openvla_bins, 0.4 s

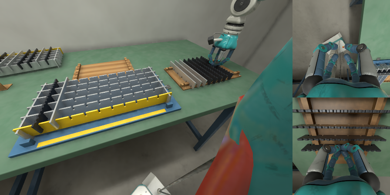R 328 -160 498, -3 73 68, 44 -60 67, 3, tips 0 -8 122, 8 0 122, 0 9 122, -9 0 122. L -479 160 -16, 0 72 70, -85 -37 38, 27, tips 0 20 123, 20 0 123, 0 -20 123, -20 0 123. Base. Head -44 44. Camera 268, 0 -72 -69

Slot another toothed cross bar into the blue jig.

110 109 99 128 128 128 0 128 128 128 128 128 128 128 128 128 128 128 128 128 128 128 128 128 128 56 128 128 128 128 128 128 128 128 128 128 128 128 128 128 128 128 128
